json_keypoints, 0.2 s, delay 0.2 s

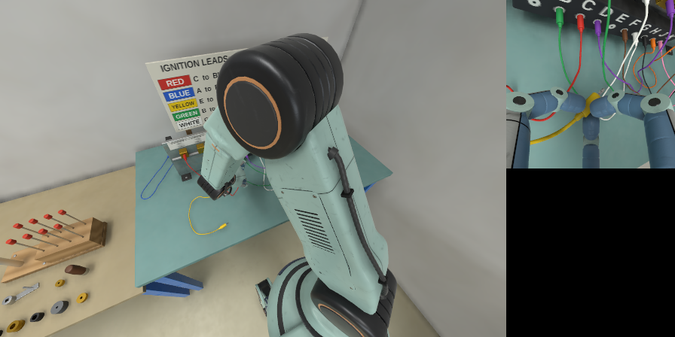R 464 62 971, 55 -47 -70, -47 -86 20, 9, tips 0 -15 132, 7 4 130, -12 8 132. Base. Camera 40 181 1547, 57 -24 -78, -38 -92 0
{"arm": {"points": [398.1, 118.3, 1054.6, 470.4, 74.7, 968.1, 456.8, 50.2, 973.9], "thumb": [0.0, -14.6, 132.4], "index": [6.9, 4.2, 129.7], "middle": [-12.0, 7.5, 131.6]}, "base": [0.0, 0.0, 0.000]}

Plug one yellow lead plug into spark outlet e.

{"arm": {"points": [397.9, 77.7, 1043.6, 478.4, 45.8, 959.9, 473.9, 27.1, 965.1], "thumb": [0.0, -8.6, 128.4], "index": [8.9, 6.2, 131.7], "middle": [-5.0, -0.4, 124.6]}, "base": [0.1, 0.0, 0.000]}
